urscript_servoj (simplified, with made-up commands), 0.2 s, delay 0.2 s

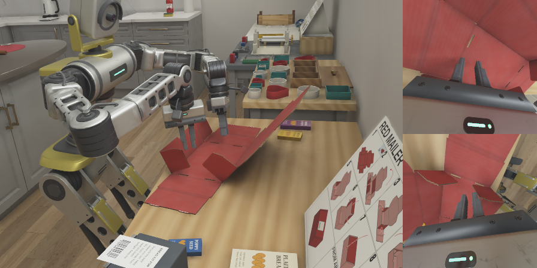R joints 85 48 -76 122 -89 93 -39, 372 -140 112, 5 12 -99, -92 -38 -9, 12. L joints 74 41 -76 113 -103 83 -104, 425 94 54, 15 -22 -96, 8 -97 24, 24. Torso joints 327. Base. Camera 677 -1076 570, -25 88 -40, 97 25 -5
right: servoj([1.4806, 0.8393, -1.3274, 2.1314, -1.5467, 1.6248, -0.6750])
right: rq_move(227)
left: servoj([1.2915, 0.7122, -1.3285, 1.9781, -1.8064, 1.4435, -1.8173])
left: rq_move(198)
set_torso([0.327])
set_base([0.000, 0.000, 0.0000])

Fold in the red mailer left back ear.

right: servoj([1.5251, 0.6022, -1.3957, 2.0566, -1.6701, 1.6841, -1.1133])
right: rq_move(153)
left: servoj([1.1518, 0.9387, -1.1500, 1.6847, -1.4211, 1.3026, -1.8697])
left: rq_move(255)
set_base([0.000, 0.000, 0.0003])
